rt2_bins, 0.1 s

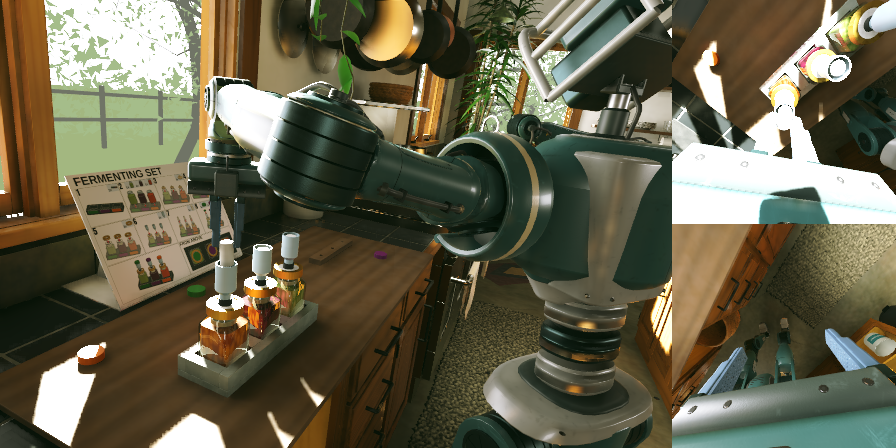R 364 -202 254, 0 0 -100, 0 -100 0, 110. L 248 524 250, 0 0 -100, -28 -96 0, 21. Base. Camera -381 661 476, 85 -44 -28, -43 -90 11

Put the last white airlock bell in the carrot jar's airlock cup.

0 128 128 128 128 128 128 0 128 128 127 128 128 128 229 128 128 128
